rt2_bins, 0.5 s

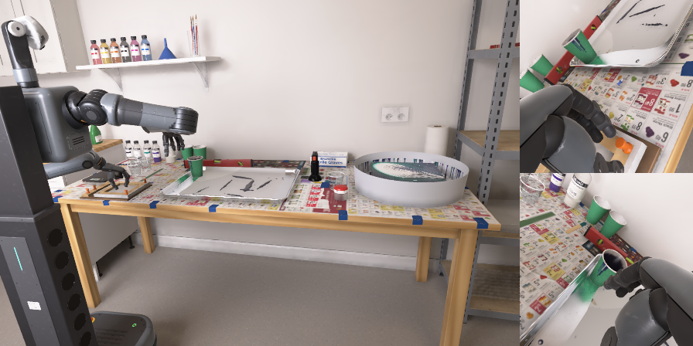R 537 -240 224, 0 2 -100, 100 2 0, 96, tips 17 -13 122, 29 104 124, 6 107 125, -18 107 121. L 439 13 75, 7 -3 -100, -82 57 -8, 30, tips 16 -25 123, 25 -69 125, 6 -74 125, -13 -40 67. Base. Camera -928 -974 603, 93 19 -31, 18 -98 -6

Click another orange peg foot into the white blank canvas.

0 128 128 128 128 128 128 0 128 128 128 128 128 128 128 128 128 128 128 128 157 209 131 128 128 128 184 128 128 128 128 128 128 128 132 128 128 128 128 128 128 128
